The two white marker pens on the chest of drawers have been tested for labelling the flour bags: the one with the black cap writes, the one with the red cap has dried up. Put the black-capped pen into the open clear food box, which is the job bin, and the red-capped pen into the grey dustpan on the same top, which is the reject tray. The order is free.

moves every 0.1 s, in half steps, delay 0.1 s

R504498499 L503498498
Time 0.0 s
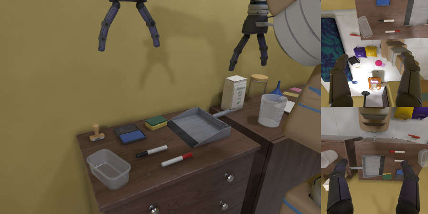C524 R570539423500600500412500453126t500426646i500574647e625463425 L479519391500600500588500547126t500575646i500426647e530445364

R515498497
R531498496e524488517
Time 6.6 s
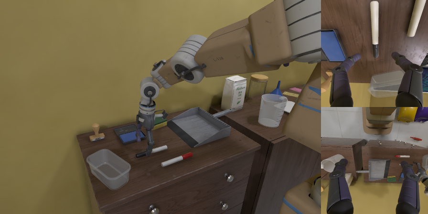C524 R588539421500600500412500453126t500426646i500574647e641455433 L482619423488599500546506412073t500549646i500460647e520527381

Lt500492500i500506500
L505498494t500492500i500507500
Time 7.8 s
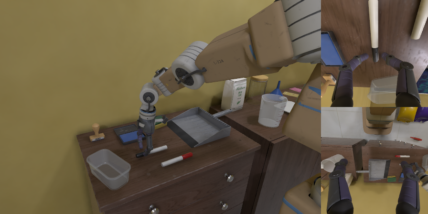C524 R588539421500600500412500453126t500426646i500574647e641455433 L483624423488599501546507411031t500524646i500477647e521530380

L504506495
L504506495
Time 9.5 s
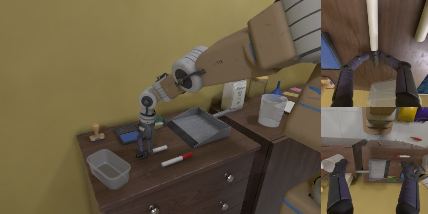C524 R588539421500600500412500453126t500426646i500574647e640455433 L483628423488599502546507411022t500519646i500481647e521532379

Lt500495500i500505500
Lt500495500i500505500
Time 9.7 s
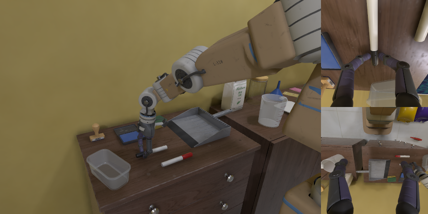C524 R588539421500600500412500453126t500426646i500574647e640455433 L483628423488599502546507411016t500516646i500484647e521532379

Lt500498499i500502499
Lt500493497i500511496
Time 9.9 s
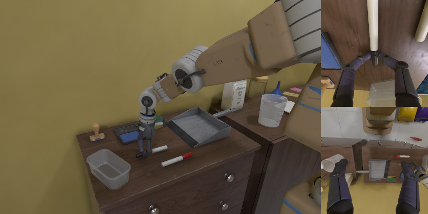C524 R588539421500600500412500453126t500426646i500574647e640455433 L483628423488599502546507411014t500515647i500484647e521532379

Lt500487494i500520491
Lt500484493i500524489
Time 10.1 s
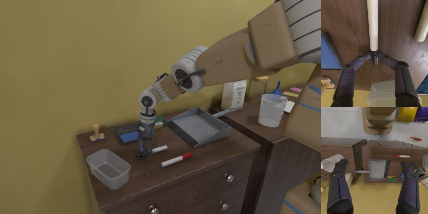C524 R588539421500600500412500453126t500426646i500574647e640455433 L483628423488599502546507411013t500514646i500485647e521532379

hold
Lt500484493i500523489
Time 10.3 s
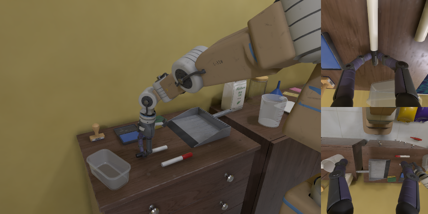C524 R588539421500600500412500453126t500426646i500574647e640455433 L483628423488599502546507411011t500514646i500486646e521532379

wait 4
L505494494
hold
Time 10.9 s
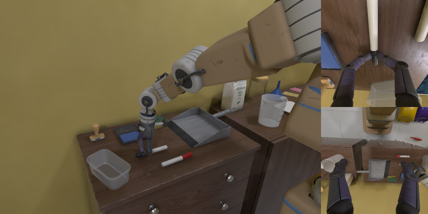C524 R588539421500600500412500453126t500426646i500574647e640455433 L483628423488599502546507411011t500513646i500486646e521532379

L505494494
hold
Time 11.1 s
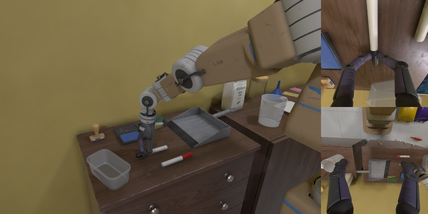C524 R588539421500600500412500453126t500426646i500574647e640455433 L483628423488599502545507411011t500513646i500486646e521532379

hold
L494472492502506503500e514508503
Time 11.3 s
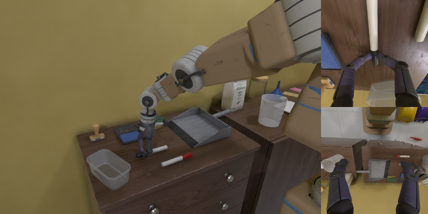C524 R588539421500600500412500453126t500426646i500574647e641455433 L483628423488599502546507411011t500513646i500486646e521532379

L485452481503514508500e541526503
L478442464501524512500e561546497
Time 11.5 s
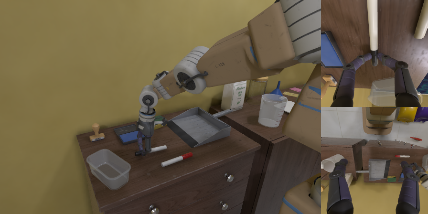C524 R588539421500600500412500453126t500426646i500574647e641455433 L480623422486599504541509409011t500513646i500486646e525535379

L470440457501534516500e557550487
L459436455505542521500e540548480
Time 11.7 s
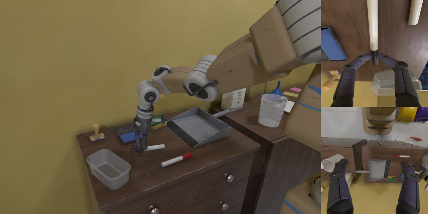C524 R588539421500600500412500453126t500426646i500574647e640455433 L478619419483598506534511407011t500513646i500486646e529538379

L449430450504546527500e524548471
L449432450502548528500e509546464
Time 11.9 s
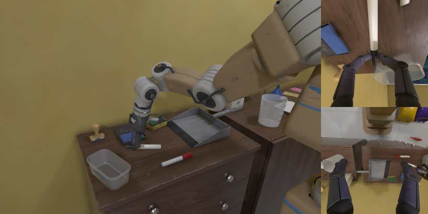C524 R588539421500600500412500453126t500426646i500574647e640455433 L473613415477597511518516403011t500513646i500486646e534544377

L446434450500550532500e497542461
L444440451498548533500
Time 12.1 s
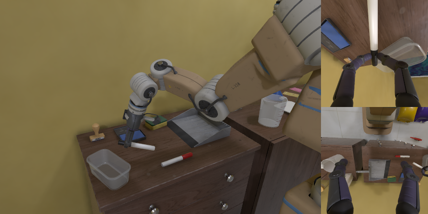C524 R588539421500600500412500453126t500426646i500574647e640455433 L467606410469594517499517402011t500513646i500486646e535549373

L446448450497546534500
L451456454495544532500
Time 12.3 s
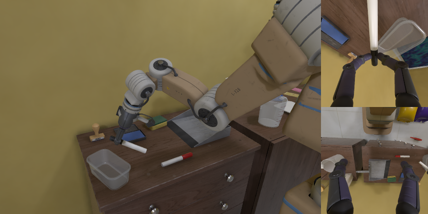C524 R588539421500600500412500453126t500426646i500574647e641455433 L461600406462590522481516403011t500513646i500486646e535553369

L458468461494538531500
L470484470495530525500
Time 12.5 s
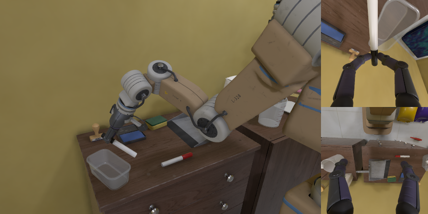C524 R588539421500600500412500453126t500426646i500574647e641455433 L456596401456586527464511407011t500513646i500486646e534557363

L481500479498520518500
L492504488500510510500
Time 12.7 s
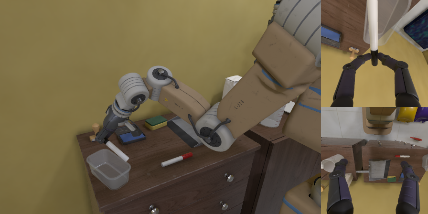C524 R588539421500600500412500453126t500426646i500574647e641455433 L452596398451582531453505412011t500513646i500486646e536561358

hold
hold
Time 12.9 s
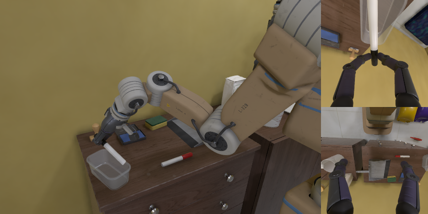C524 R588539421500600500412500453126t500426646i500574647e641455433 L452597398450581531452505412011t500513646i500486646e537562358

L504496499501500502500
hold
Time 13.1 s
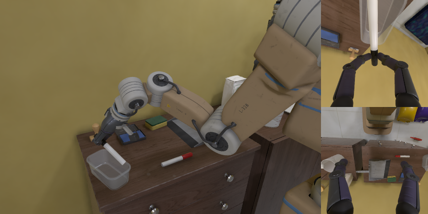C524 R588539421500600500412500453126t500426646i500574647e641455433 L452597398450581532452505412011t500513646i500486646e537562357

hold
L502496499
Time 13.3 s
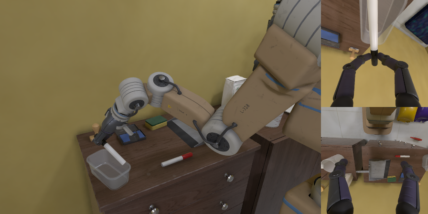C524 R588539421500600500412500453126t500426646i500574647e640455433 L452597398450580532452505413011t500513646i500486646e538562357

hold
L502500499
L500512500500498500500
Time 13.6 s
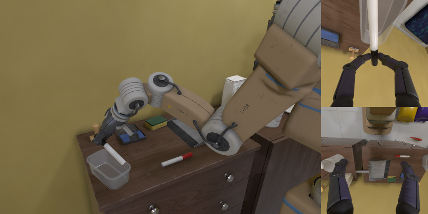C524 R588539421500600500412500453126t500426646i500574647e640455433 L452597398450581532452505412011t500513646i500486646e538562357

L498530501
L501544502
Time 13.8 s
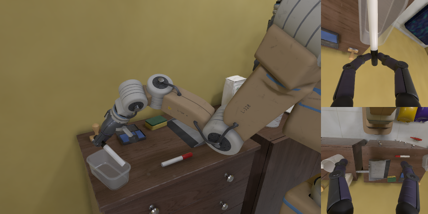C524 R588539421500600500412500453126t500426646i500574647e640455433 L451599398450581531453505412011t500513646i500486646e538562358

L504552499
L504552499
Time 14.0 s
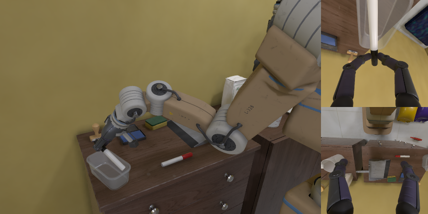C524 R588539421500600500412500453126t500426646i500574647e640455433 L451604398450581531453505412011t500513646i500486646e540562358

L503544498e506506491
L504530499e502506489
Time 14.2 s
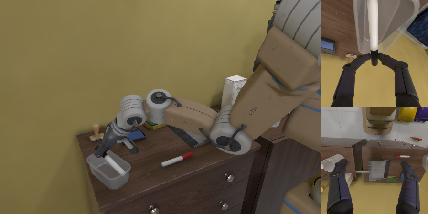C524 R588539421500600500412500453126t500426646i500574647e640455433 L451611398450581531453505412011t500513646i500486646e543563358

L503516498
L504506499
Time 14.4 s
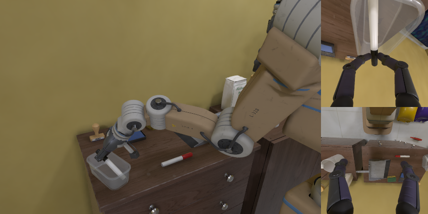C524 R588539421500600500412500453126t500426646i500574647e640455433 L451613398450581531453505412011t500513646i500486646e543563357

hold
hold
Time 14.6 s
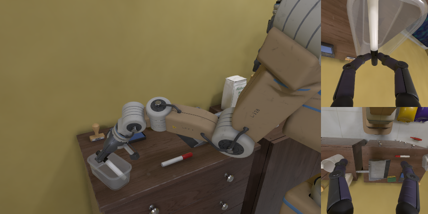C524 R588539421500600500412500453126t500426646i500574647e640455433 L451614398450581531453505412011t500513646i500486646e543563357

L502496499
Lt500490496i500514494
Lt500498499i500503499
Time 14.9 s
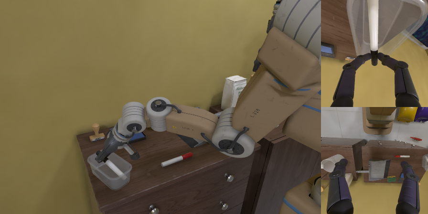C524 R588539421500600500412500453126t500426646i500574647e640455433 L451614398450581531453505412011t500513646i500486646e543563357

Lt500502500i500498500
Lt500504500i500497500
Lt500508500i500493500
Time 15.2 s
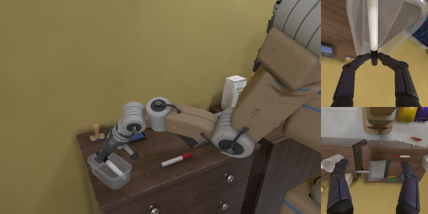C524 R588539421500600500412500453126t500426646i500574647e640455433 L451614398450581531453505412014t500515646i500485647e543563357

Lt500508500i500492500
Li500494500
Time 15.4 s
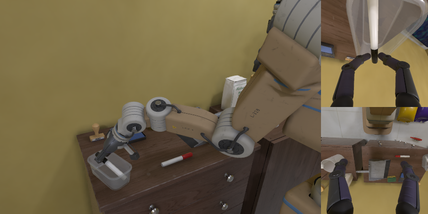C524 R588539421500600500412500453126t500426646i500574647e640455433 L451614398450581531453505412019t500518646i500483646e543563357

Lt500502500
hold
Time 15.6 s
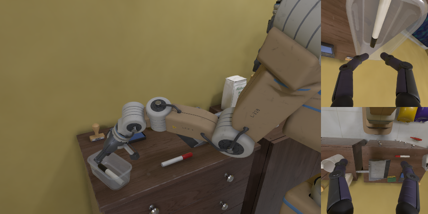C524 R588539421500600500412500453126t500426646i500574647e640455433 L451614398450581531453505412029t500523646i500478647e543563357

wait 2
L501496502
L501498502
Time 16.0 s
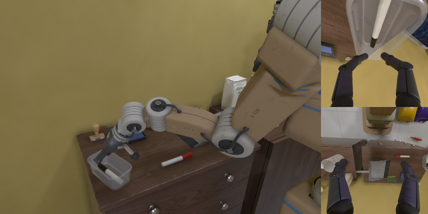C524 R588539421500600500412500453126t500426646i500574647e640455433 L451614398450581531453505412030t500524646i500477646e543563357

hold
hold
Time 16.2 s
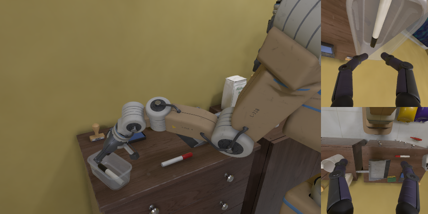C524 R588539421500600500412500453126t500426646i500574647e640455433 L451614398450581531453505412030t500524646i500477646e543563357

L504492499t500501500i500499500
L514480503501498494500t500507500i500493500
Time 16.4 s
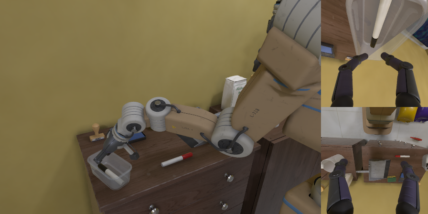C524 R588539421500600500412500453126t500426646i500574647e640455433 L451614398450581531453505412030t500524646i500477646e543563357

L528466505505494487500
L542464508509488474500
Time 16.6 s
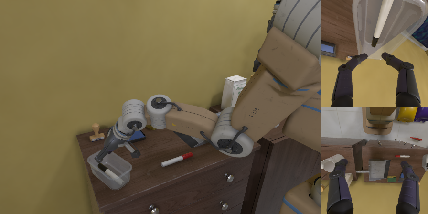C524 R588539421500600500412500453126t500426646i500574647e640455433 L453612399452582531454507412037t500527646i500474647e543563357

L557470512513482462500
L569478516514476454500
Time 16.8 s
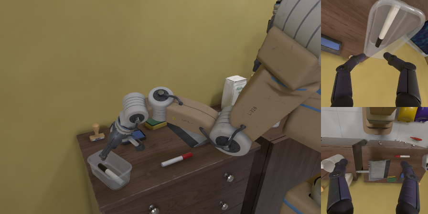C524 R588539421500600500412500453126t500426646i500574647e640455433 L458609400459585532459515410044t500530646i500470647e542563358

L574482519512474450500
L579490519510474447500e438498477
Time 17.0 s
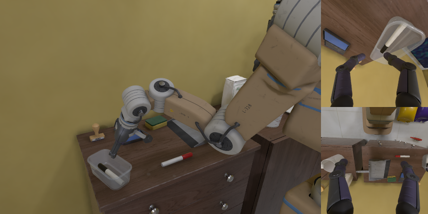C524 R588539421500600500412500453126t500426646i500574647e640455433 L465607402470589534471525408044t500530646i500470647e540562358

L577496517507474447500e443504466
L580502513503472444500e459504472
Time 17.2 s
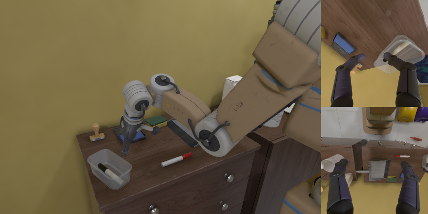C524 R588539421500600500412500453126t500426646i500574647e640455433 L473607404483592535485532407044t500531646i500470647e534562356

L581504515500470444500e480500489
L582506517497470443500e502496506
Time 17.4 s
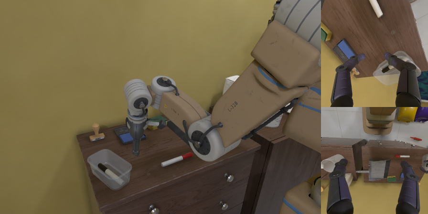C524 R588539421500600500412500453126t500426646i500574647e641455433 L484607406501594534505534406044t500531646i500470647e529563352

L582512517494472446500e512492521
L579516516491474448500e513488530
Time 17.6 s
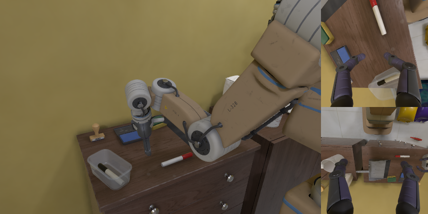C524 R588539421500600500412500453126t500426646i500574647e641455433 L490608408512593534518531407044t500531646i500470647e529563352

L573522515489474449500e513484537
L563528515487476453500
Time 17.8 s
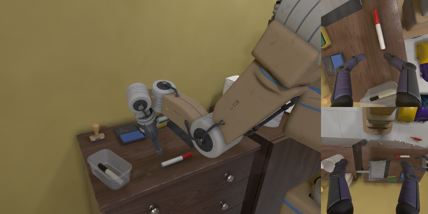C524 R588539421500600500412500453126t500426646i500574647e640455433 L500612410530590532535521409044t500531646i500470647e532561356

L554534511486478459500
L541536506488484469500
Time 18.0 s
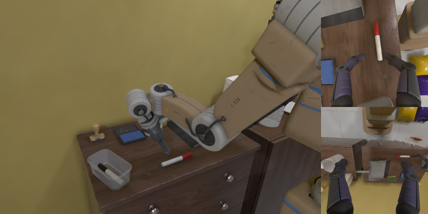C524 R588539421500600500412500453126t500426646i500574647e640455433 L506615411541586530545509411044t500531646i500470647e532559361

L527534503492490481500
L516520501496496491500
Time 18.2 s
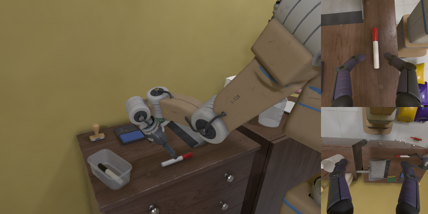C524 R588539421500600500412500453126t500426646i500574647e640455433 L509618412546584529548504413044t500531646i500470647e532557362

hold
hold
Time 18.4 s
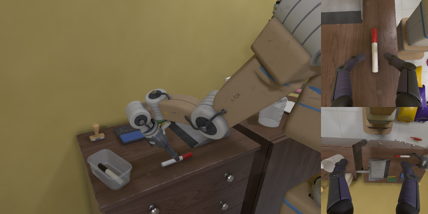C524 R588539421500600500412500453126t500426646i500574647e640455433 L510620412548583529549502413044t500531646i500470647e532556364

hold
hold
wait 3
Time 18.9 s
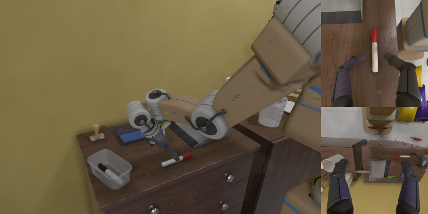C524 R588539421500600500412500453126t500426646i500574647e640455433 L510620412548583529549502413044t500531646i500470647e532556364

L501508497t500495500i500505500
L501518497
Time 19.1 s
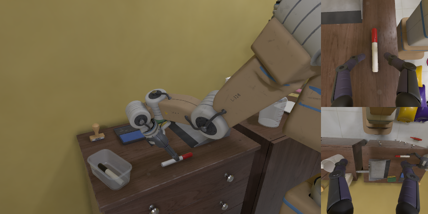C524 R588539421500600500412500453126t500426646i500574647e640455433 L510621412548583529549502413044t500530646i500470647e532556364

L503524498i500505500
L503526498501502502500t500496499i500506499
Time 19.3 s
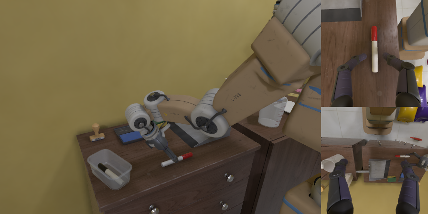C524 R588539421500600500412500453126t500426646i500574647e640455433 L510623412548583529549502413036t500526646i500474647e532555365

L502520499t500499500i500501500
L502510499
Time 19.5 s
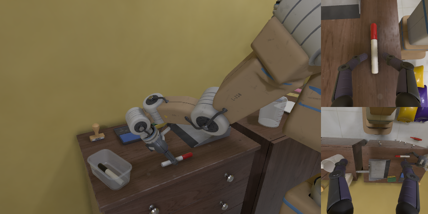C524 R588539421500600500412500453126t500426646i500574647e640455433 L510627412548583529548502413032t500525646i500476646e532554366

L503502498
L503498498
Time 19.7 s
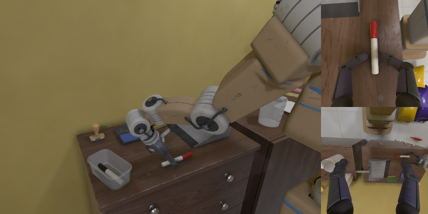C524 R588539421500600500412500453126t500426646i500574647e640455433 L510628412548583529548502413033t500525646i500476646e532554366

hold
hold
Lt500495500i500505500
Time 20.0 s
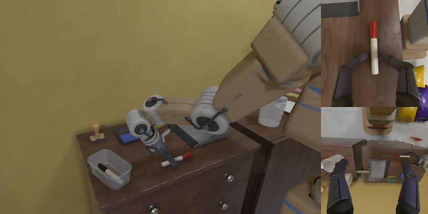C524 R588539421500600500412500453126t500426646i500574647e640455433 L510628412548583529548503413033t500525646i500476646e532554366

hold
Lt500495500
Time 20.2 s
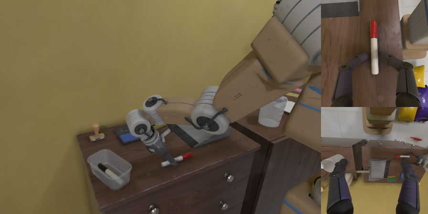C524 R588539421500600500412500453126t500426646i500574647e640455433 L510628412548583529549503413027t500521646i500479646e532554366

Lt500495500i500505500
Lt500495500i500505500
